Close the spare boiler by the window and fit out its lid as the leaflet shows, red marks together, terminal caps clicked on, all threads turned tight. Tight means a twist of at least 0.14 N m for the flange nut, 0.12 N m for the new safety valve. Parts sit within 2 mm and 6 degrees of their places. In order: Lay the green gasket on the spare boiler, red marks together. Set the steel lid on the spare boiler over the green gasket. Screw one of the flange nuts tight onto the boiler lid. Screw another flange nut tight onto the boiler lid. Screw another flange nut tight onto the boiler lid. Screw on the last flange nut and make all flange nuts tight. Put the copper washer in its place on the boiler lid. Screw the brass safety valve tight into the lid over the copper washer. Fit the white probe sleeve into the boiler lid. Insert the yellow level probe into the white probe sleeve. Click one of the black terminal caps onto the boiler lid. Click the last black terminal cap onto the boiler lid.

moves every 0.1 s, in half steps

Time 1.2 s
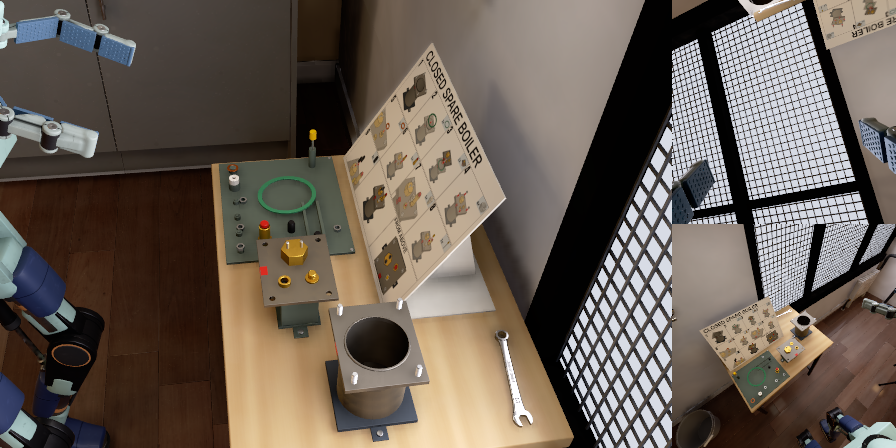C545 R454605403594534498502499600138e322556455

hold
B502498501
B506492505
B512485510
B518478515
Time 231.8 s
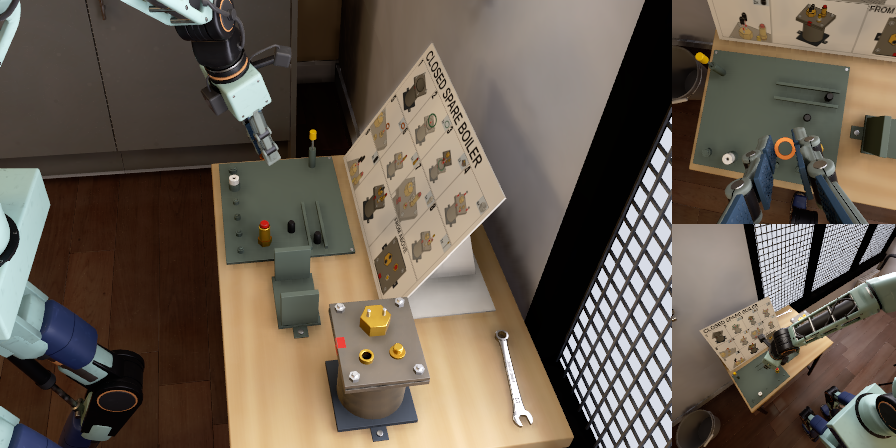C545 R483690490526595519554501416021e429573417

R551466412499520502500e474490451
R551468410498520501500e475492456
R551470410498520499500e476496460
R552472408498520499500
R552474408498518499500
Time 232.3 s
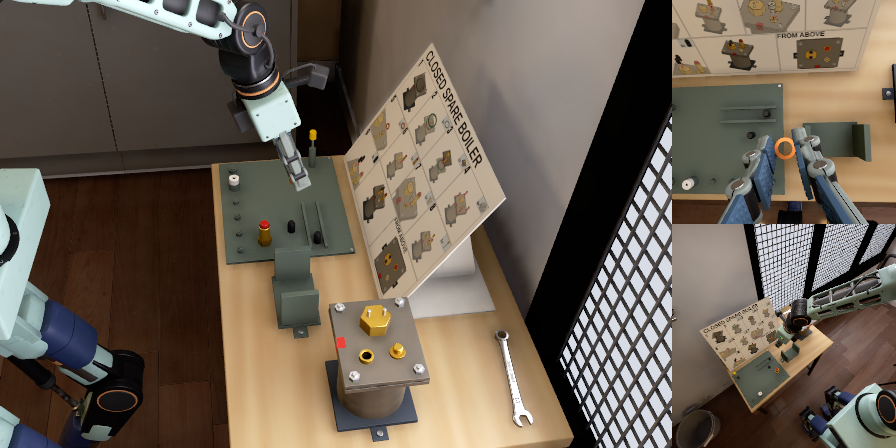C545 R497682465529595513538501407021e422571405

R552476408498518499500
R552480408500520500500
R552484408501520498500e496508468
R552486408499520498500e501510467
R552490406499518498500
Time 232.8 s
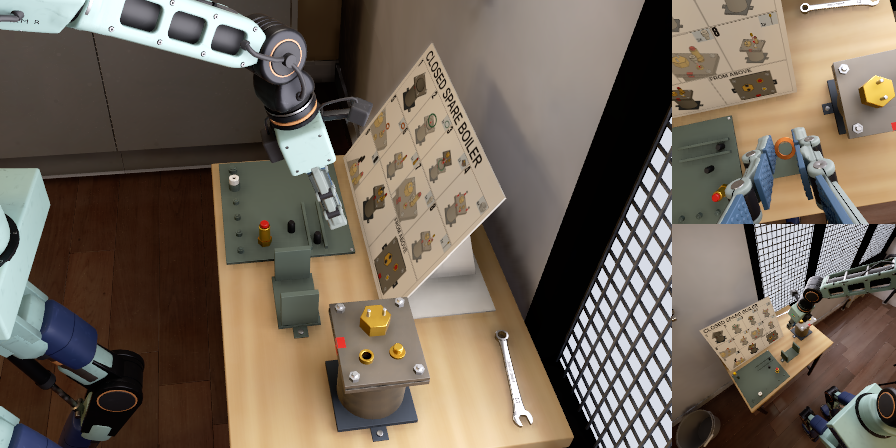C545 R510677443531595508522501402021e421573396

R552492406499518498500
R552498406499520498500
R552502406499520498500
R552510406499520498500
R552520408499518496500e525530469
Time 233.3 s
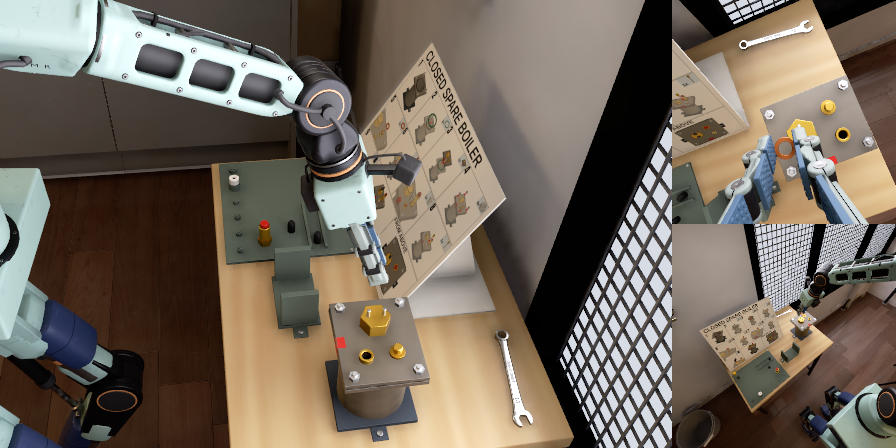C545 R525677415533594502503501400021e424578389

R548534416499518496500
R539550432501518496500
R530562452501516496500
R515556475499510498500
R504542493499506498500
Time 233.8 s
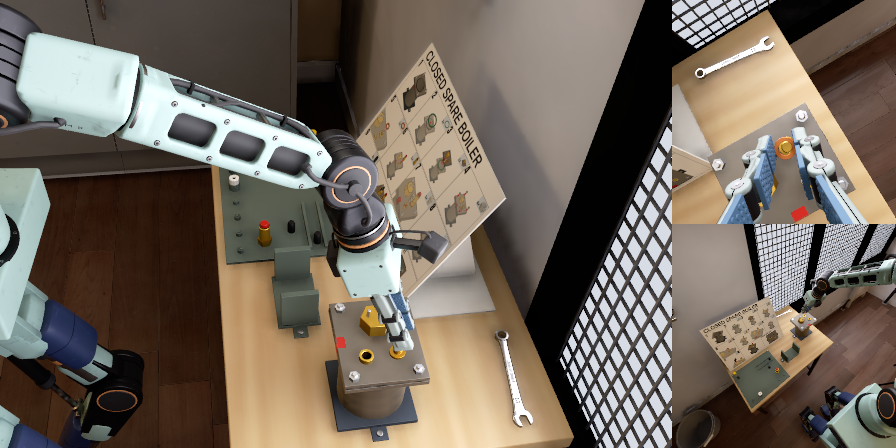C545 R534691401535594498490502401021e432587384

R499522502
R499508502
hold
hold
R498506501
R498510501
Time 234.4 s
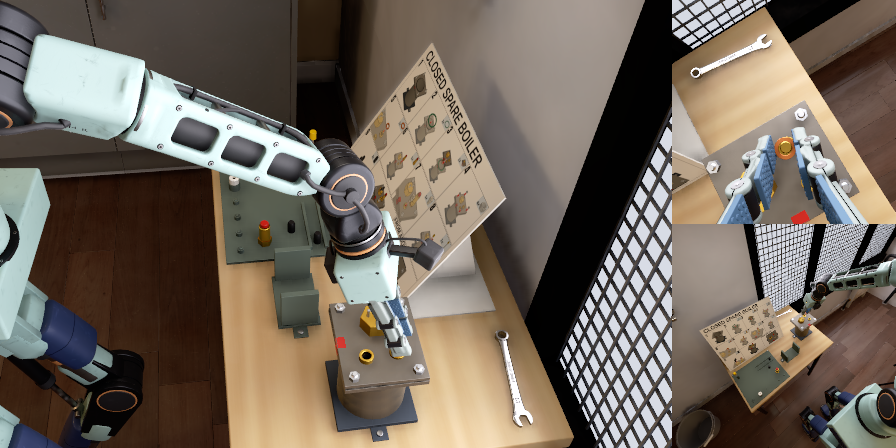C545 R533694401536593498489502401021e433587384

R499514502
R501516502
R500516500
R498516499
R500512500
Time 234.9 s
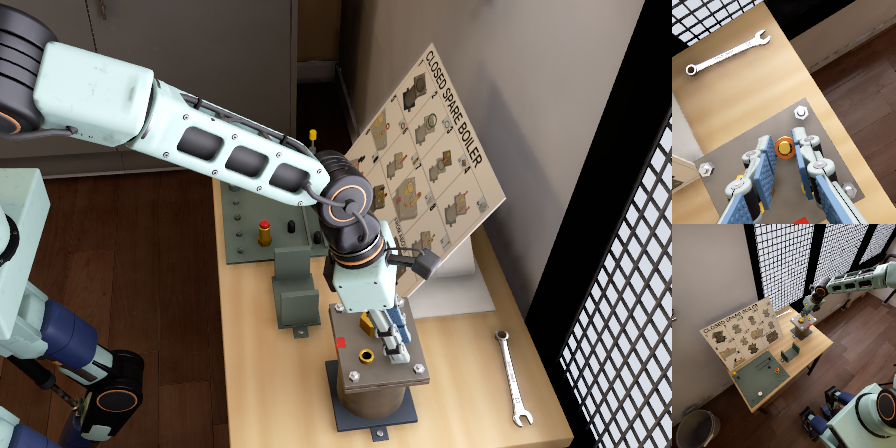C545 R533698401536593498489502401021e435588384

hold
hold
R499500502498500499510
R499500502498500499508
R500500500500500500500
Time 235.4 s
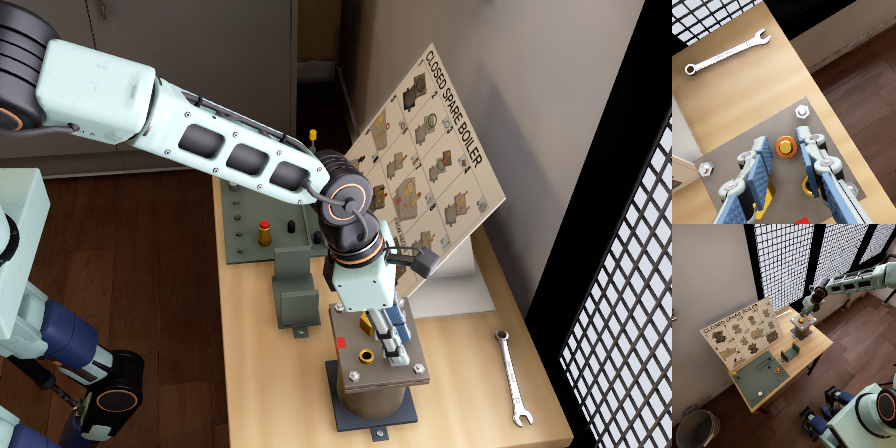C545 R533698401536593497489501401029e435588385

R501500498
hold
hold
R500484500e494500492
R499466502500498500500
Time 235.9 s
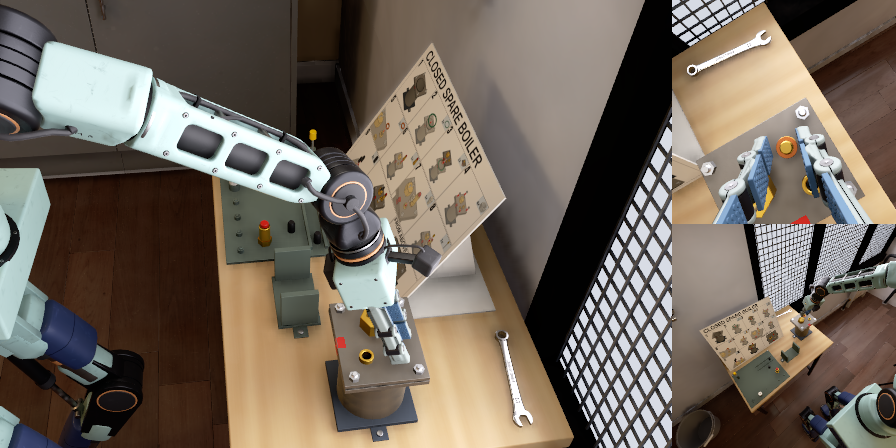C545 R533695401536593498489502401029e435588384

R494442509497488503500
R486428521492476508500
R474426541489470509500
R461440560491468510500
R452456576491466510500e480476521
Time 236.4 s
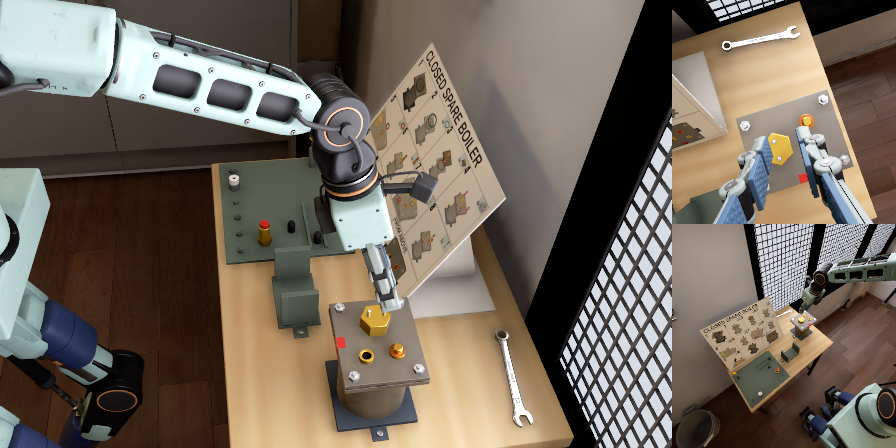C545 R526678412530595498513494401029e428582387

R447470581491466510500e484480521
R446486583491468510500e492482523
R445494587493466511500
R446504585493466511500
R445510587495466511504
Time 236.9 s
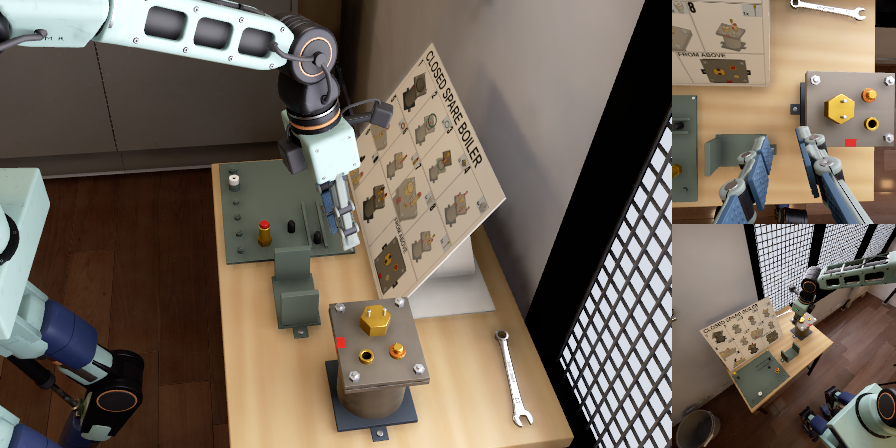C545 R511676435522597498544488411029e425577394

R446516585495468511500
R446520583495466511500e518506517
R446526585495466511500e525512515
R446530583497466510500e531514517
R449536579497466510500
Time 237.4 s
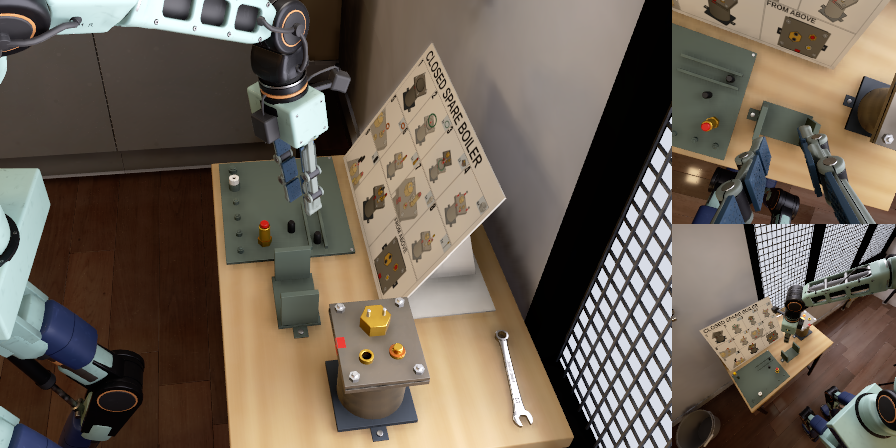C545 R497683457514599499571490430033e431578399

R450542578497466510500
R453550574497466510500
R456556571499466510500
R457566565499466510500e556542523
R464574556500466508500
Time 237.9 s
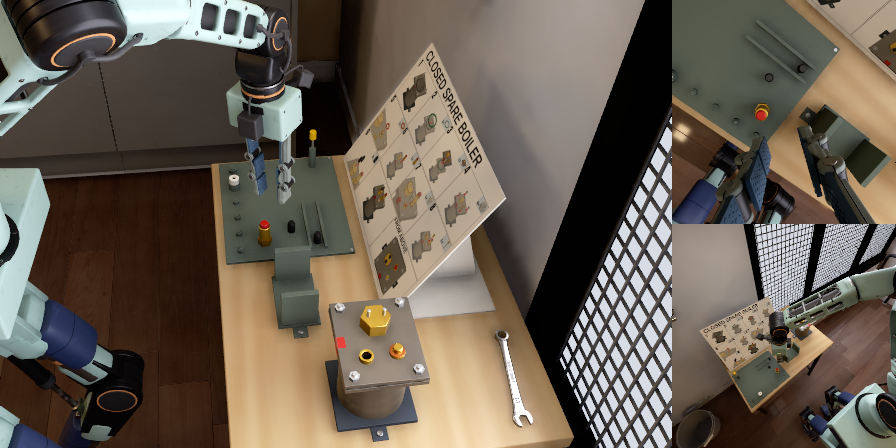C545 R485698476505600500590495457033e444586407

R474578541502468507500
R482578528502470507500
R491562512501480504500
R497542503
R498522499502498501500
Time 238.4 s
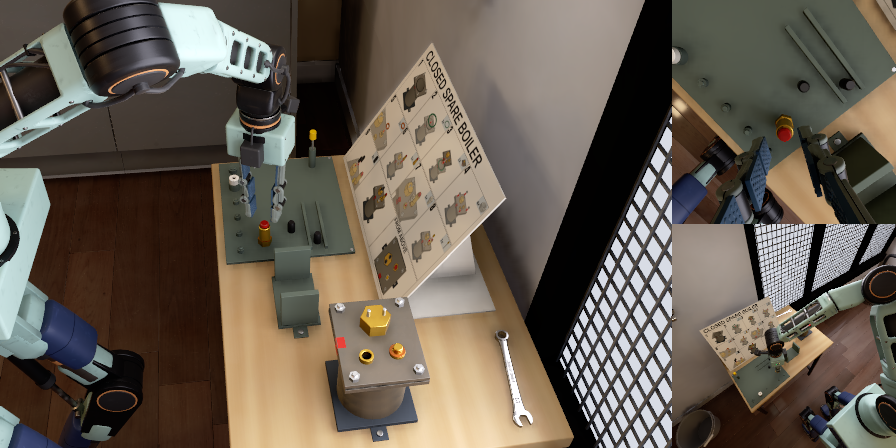C545 R481714481501600501596500474033e455597412

hold
hold
R499498502500500500500
R499500502
R502506501
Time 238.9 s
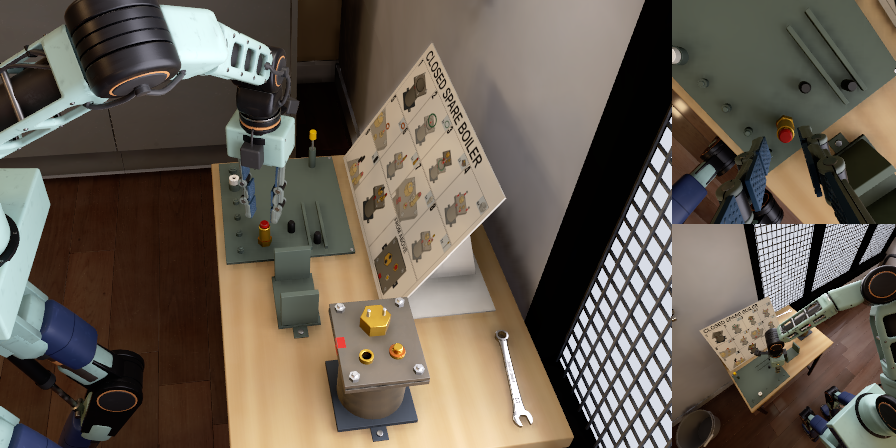C545 R481715482500600502597500474033e455597412

R502516499e509512498
R500528500e514518502
R500538500e514520508
R500548500e518524511
R500552500e520528512
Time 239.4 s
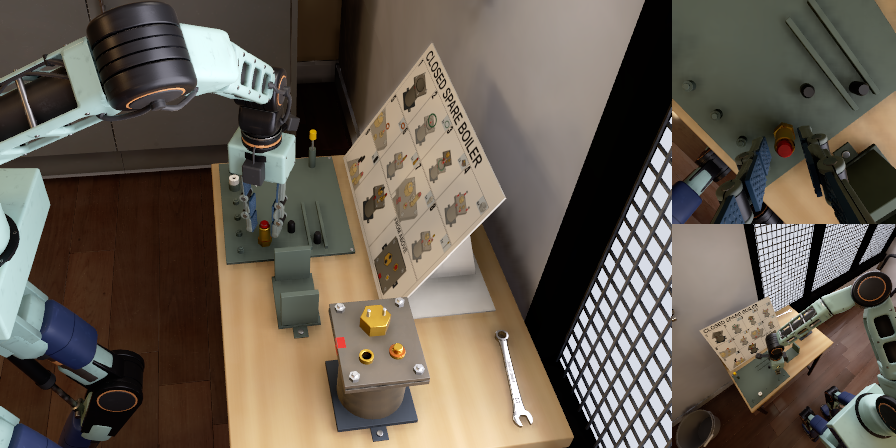C545 R482724482500600502596500474033e459602414

R500540500
R500526500
R500512500
hold
hold
hold
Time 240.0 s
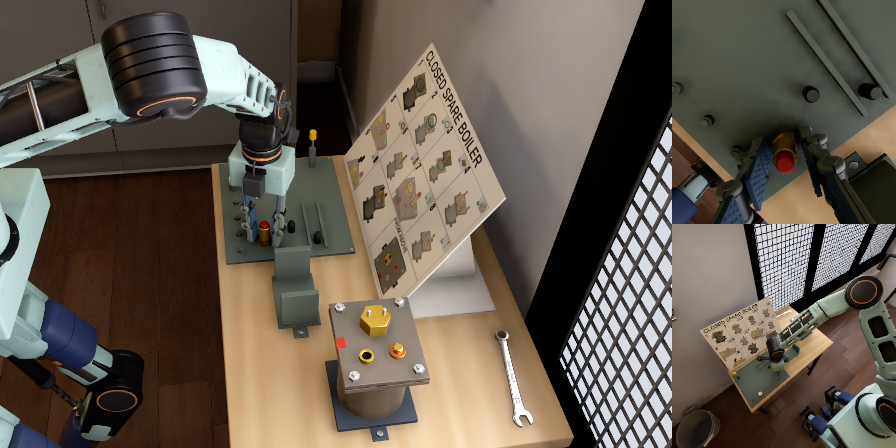C545 R482729482500600502596500474033e461605415

R500500500500500500467
hold
hold
hold
hold
